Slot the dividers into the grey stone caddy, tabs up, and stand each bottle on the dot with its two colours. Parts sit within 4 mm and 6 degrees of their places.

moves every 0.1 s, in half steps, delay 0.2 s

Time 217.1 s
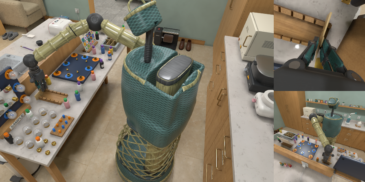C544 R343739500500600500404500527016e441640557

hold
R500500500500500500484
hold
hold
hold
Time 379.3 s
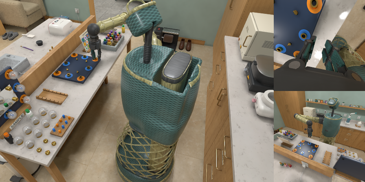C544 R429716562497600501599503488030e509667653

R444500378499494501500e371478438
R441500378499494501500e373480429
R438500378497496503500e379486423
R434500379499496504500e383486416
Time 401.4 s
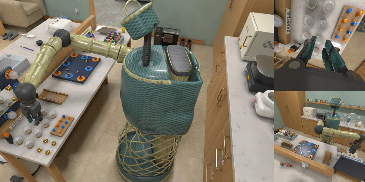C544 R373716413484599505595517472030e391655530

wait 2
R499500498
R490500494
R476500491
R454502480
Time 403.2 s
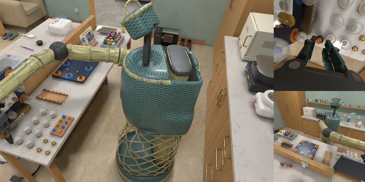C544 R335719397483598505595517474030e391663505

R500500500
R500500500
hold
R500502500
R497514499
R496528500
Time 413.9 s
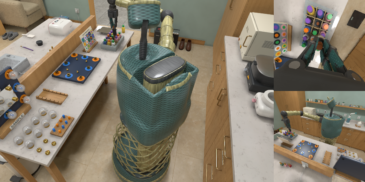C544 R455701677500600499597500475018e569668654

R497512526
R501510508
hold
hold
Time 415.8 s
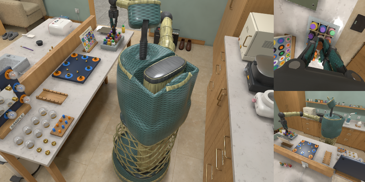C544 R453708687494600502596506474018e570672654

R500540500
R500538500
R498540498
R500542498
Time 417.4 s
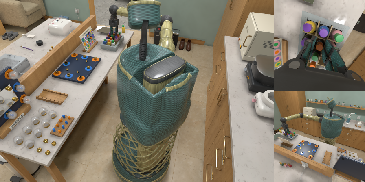C544 R453727687494600502596506474030e572680655

R501452504
R504448513
R510460530
R518482549498500498500
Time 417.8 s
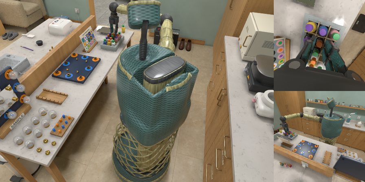C544 R454719688494600502596506474030e572676654

R524498568
R528500580500502498500e492508503
R531498587500502498500
R533500589501500496500
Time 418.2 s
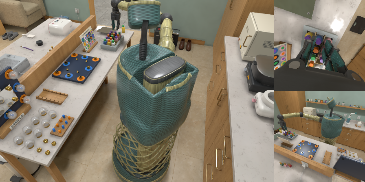C544 R458716702495600501596505473030e571675655

R531500589
R531498589500500498500
R531498587501500496500
R530500582
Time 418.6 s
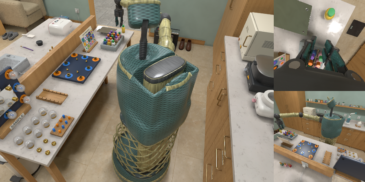C544 R465717721497600499596503473030e566675655

R523504570
R521508555502502498500
R513514538
R507516523502500498500
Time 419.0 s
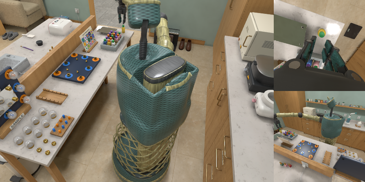C544 R471718737499600499596501473030e559675655

R503514510
R499506504
hold
hold
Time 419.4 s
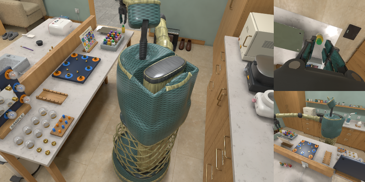C544 R472721740500600500596500473030e557676655

hold
hold
R498512498
R498524498
R498536498
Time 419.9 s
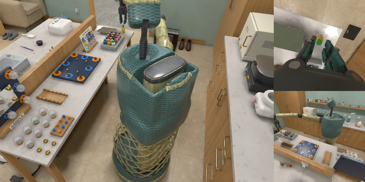C544 R472721740499600500596501473030e557676655

R500538498
R500532498
R500520498
R498508498
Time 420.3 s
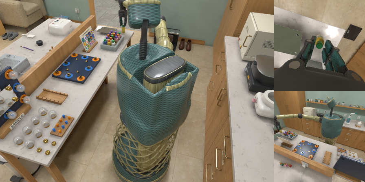C544 R472729740500600500596500473030e558679655

R498502498
hold
hold
R500498498500500498482
hold
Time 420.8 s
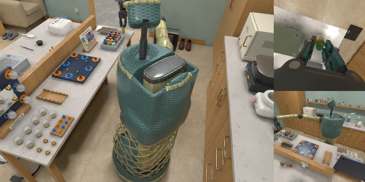C544 R472731740500600500596500473030e558680655

hold
hold
R500494500
R500478500500500500494e496496499
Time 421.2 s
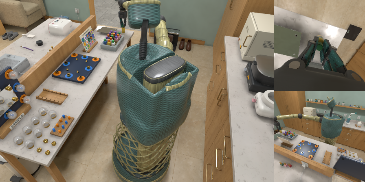C544 R472731740500600500596500473017e557680655

R498454498e494490499
R498428498
R499410496
R496404485
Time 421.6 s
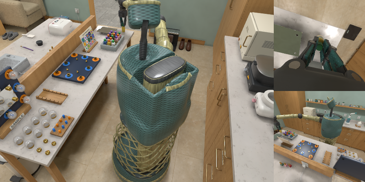C544 R472724740500600500596500473017e556677655

R493406473
R490422448
R487442426
R484468407
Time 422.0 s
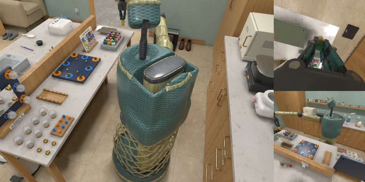C544 R471705736500600500596500473017e558668654

R481488397
R478498390
R478500388e536508499
R480500389e528508500
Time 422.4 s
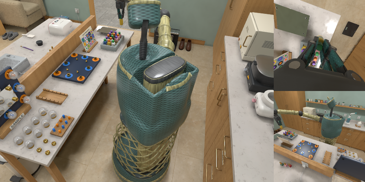C544 R467699716500600501596500473017e568667653

R480500389e524508499
R480500389
R478500390
R479500395
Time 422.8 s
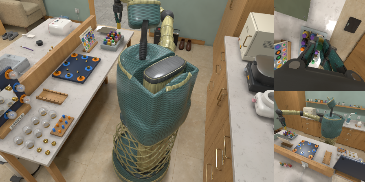C544 R463699693500600501596500473017e574668653

R480502403
R484508419
R488514438
R491522461
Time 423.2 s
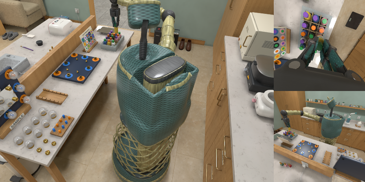C544 R459699671500600501596500473017e575667653

R495524477
R497522490e502516502
R498516498
R500508500
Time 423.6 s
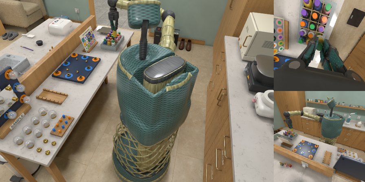C544 R458704664500600500596500473017e575669653

hold
hold
hold
R496514499
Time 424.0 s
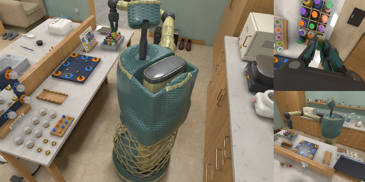C544 R458705664500600500596500473017e575670653

R496530498
R496540498
R498540500
R500540498
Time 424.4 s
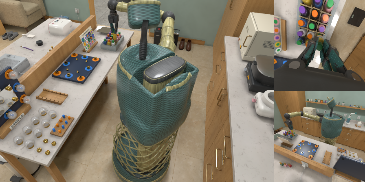C544 R457711664500600500596500473017e576671653

R500540498
R498542498
R498542500e502522502
R498538500e502522502
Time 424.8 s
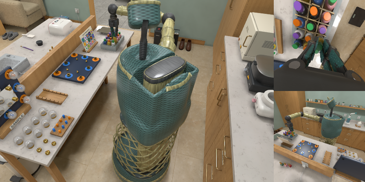C544 R457720664500600500596500473017e576675654

R500534498
R500524498
R500514498
hold
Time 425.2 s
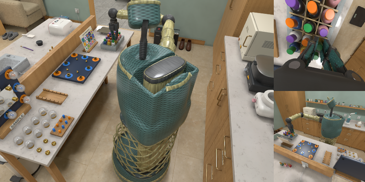C544 R457727664500600500596500473017e577678654

R498504498
hold
hold
R498504500500498500513
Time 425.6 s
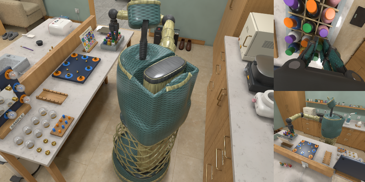C544 R457728664500600500596500473017e577678654

hold
hold
R500500498
R501488496
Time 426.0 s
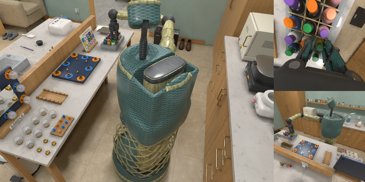C544 R457728664500600500596500474030e577679654

R500472498
R499450504
R500432512
R504420529e494472497
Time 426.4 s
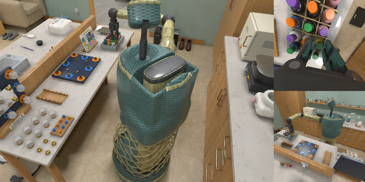C544 R457723664500600500597500474030e577676654

R508418547e490478499
R510428566e488476498
R510444580e488478498
R511464586e486490500
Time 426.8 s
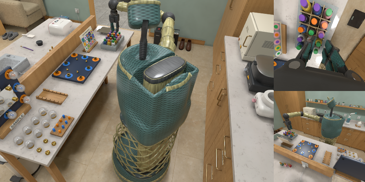C544 R459706674500600500597500474030e575671653

R513486586e484496502
R511498584
R512502580
R510502568
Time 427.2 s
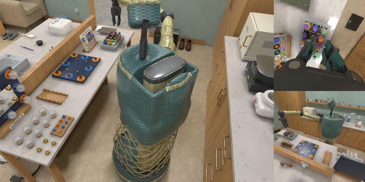C544 R461701693500600499596500474030e572669653

R507500555
R505500539
R503500523
R501500508
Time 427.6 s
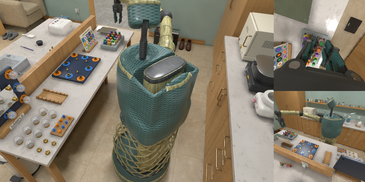C544 R463701705500600499596500474030e569668654

R500500502
hold
hold
hold
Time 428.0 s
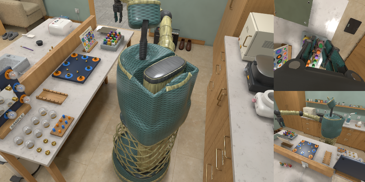C544 R463702706500600500597500474030e569668654

hold
hold
hold
hold
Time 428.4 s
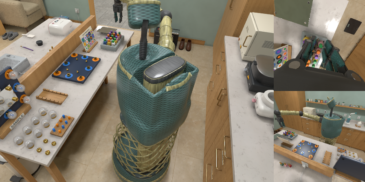C544 R463702706500600500596500474030e569668654

hold
hold
hold
hold
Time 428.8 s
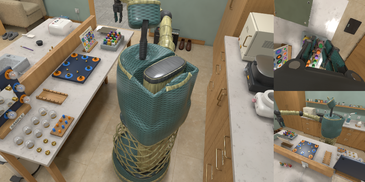C544 R463702706500600500596500474030e569668654

done
